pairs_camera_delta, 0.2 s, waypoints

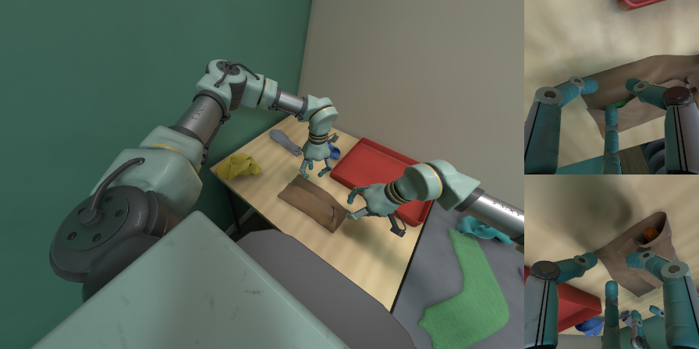R 308 118 585, -23 44 87, -91 -42 -3, 40, tips 0 -28 147, 24 14 146, -24 14 147. L 197 -10 679, 10 70 71, 88 27 -40, 39, tips 0 28 147, 24 -14 146, -24 -14 146. Base. Camera 590, 0 -64 -77

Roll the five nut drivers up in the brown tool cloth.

R: position x=+1 y=-4 z=+7 rotation rx=-3.1 ry=-0.2 rz=-9.6 grip=+1 thumb thumb_x=+0 thumb_y=+0 thumb_z=+0 index index_x=+0 index_y=+0 index_z=+0 middle middle_x=+0 middle_y=+0 middle_z=+0 | L: position x=+0 y=+0 z=+0 grip=-1 thumb thumb_x=+0 thumb_y=+0 thumb_z=+0 index index_x=+0 index_y=+0 index_z=+0 middle middle_x=+0 middle_y=+0 middle_z=+0 | base forward=+0 left=+0 turn_left=+0.0
